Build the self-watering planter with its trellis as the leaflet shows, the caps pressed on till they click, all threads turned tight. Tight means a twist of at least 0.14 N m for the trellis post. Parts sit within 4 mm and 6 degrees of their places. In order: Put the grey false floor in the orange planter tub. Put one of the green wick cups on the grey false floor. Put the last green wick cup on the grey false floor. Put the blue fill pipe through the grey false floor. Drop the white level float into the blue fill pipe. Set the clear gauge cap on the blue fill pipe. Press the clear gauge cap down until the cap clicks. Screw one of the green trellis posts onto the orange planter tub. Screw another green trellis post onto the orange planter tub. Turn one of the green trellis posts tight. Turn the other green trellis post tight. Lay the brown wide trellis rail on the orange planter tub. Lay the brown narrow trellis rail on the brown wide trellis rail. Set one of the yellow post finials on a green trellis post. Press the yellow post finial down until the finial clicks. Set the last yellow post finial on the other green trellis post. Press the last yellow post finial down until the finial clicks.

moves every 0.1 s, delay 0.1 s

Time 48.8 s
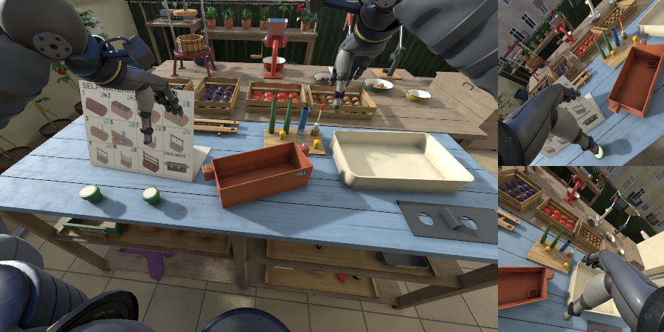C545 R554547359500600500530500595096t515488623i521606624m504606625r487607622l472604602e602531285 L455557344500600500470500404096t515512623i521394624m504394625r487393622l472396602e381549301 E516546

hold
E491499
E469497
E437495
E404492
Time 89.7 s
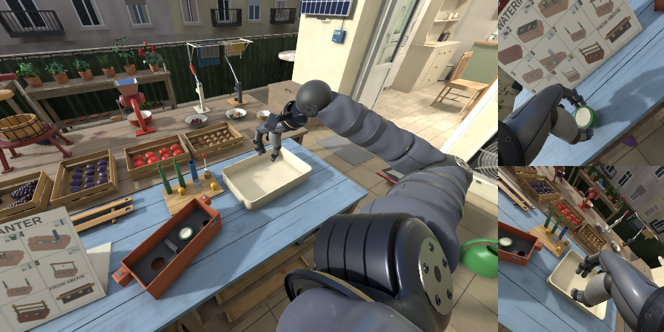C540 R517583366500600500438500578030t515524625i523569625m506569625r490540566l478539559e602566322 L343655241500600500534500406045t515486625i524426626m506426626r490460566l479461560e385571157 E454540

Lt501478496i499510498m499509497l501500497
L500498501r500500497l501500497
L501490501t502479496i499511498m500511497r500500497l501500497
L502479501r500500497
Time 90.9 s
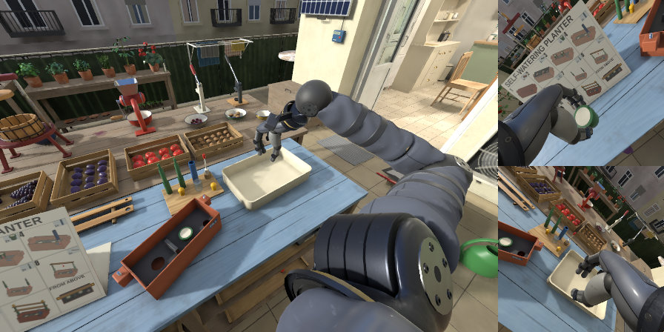C540 R517583366500600500438500578030t515524625i523569625m506569625r490540566l478539559e602566322 L361626258500600500534500406042t515484624i524427625m507426625r490459557l479459552e385565156 E454540

L538487535r500498499l500499499e489507527
L538489536e488506532
L538491536e489509536
L538492536
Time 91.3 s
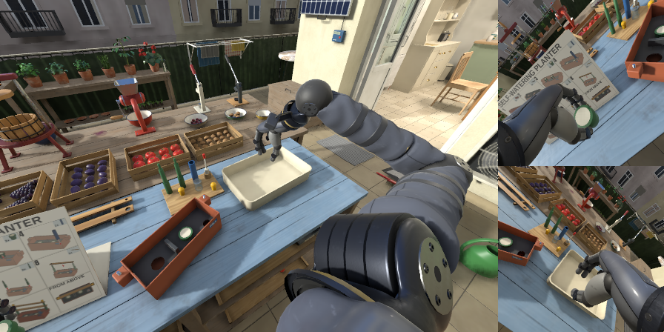C540 R517583366500600500437500578030t515524625i523569625m506569625r490540566l478539559e602566322 L378621273500600500534500406042t515484624i524427625m507426625r490457556l478458551e380568168 E454540

L538493536
L539495537
L539496537
L538498536
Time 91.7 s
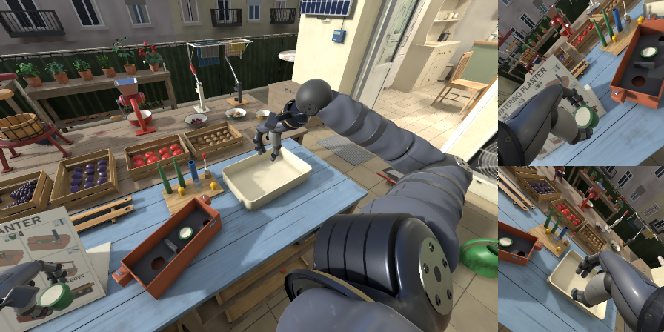C540 R517583366500600500438500578030t515524625i523569625m506569625r490540566l478539559e602566322 L396618289500600500534500406042t515484624i524427625m507426625r490457556l478458551e377573187 E454540

L538500536
L538503536e508508550
L538508536e512508549
L537514534e516512545
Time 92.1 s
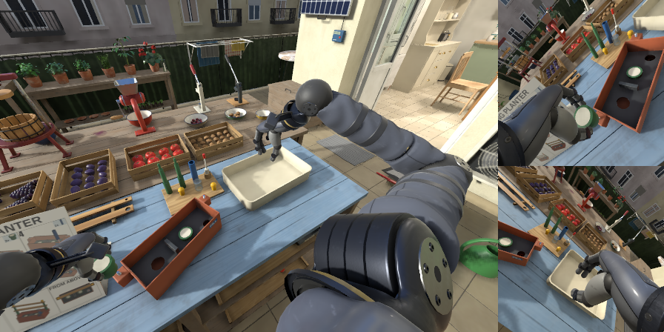C540 R517583366500600500438500578030t515524625i523569625m506569625r490540566l478539559e602566322 L413619305500600500534500406042t515484624i524427625m507426625r490457556l478458551e380578209 E454540

L534523531e518516538
L528531526
L518533517
L509530508
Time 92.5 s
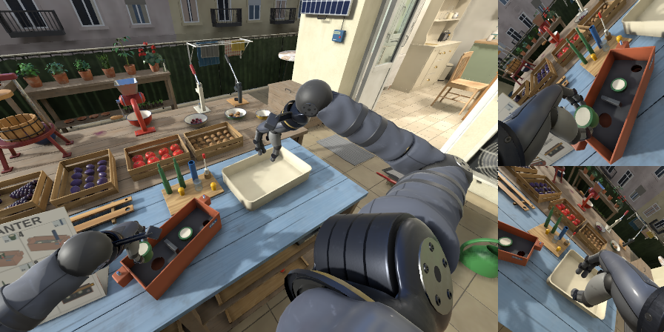C540 R517583366500600500438500578030t515524625i523569625m506569625r490540566l478539559e602566322 L427630317500600499534499406042t515484624i524427625m507426625r490457556l478458551e388585226 E454540

L502523502
L500515500
L500509499
L500505500
